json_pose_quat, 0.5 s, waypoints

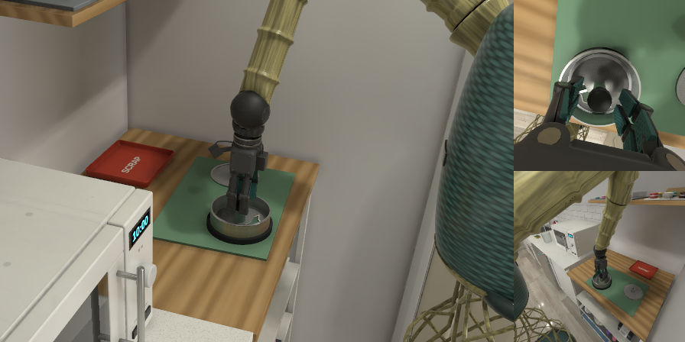R 608 -152 84, 1 0 -100, 1 -100 0, 62. Base. Camera 311 1070 860, 19 -85 -48, -96 -26 8
{"arm": {"position": [0.608, -0.152, 0.084], "rotation": [0.002, -1.000, -0.006, -0.003], "gripper": 0.062}, "base": [0.000, 0.000, 0.000]}

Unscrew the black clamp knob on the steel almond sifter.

{"arm": {"position": [0.609, -0.152, 0.083], "rotation": [0.002, -0.984, 0.181, -0.004], "gripper": 0.008}}
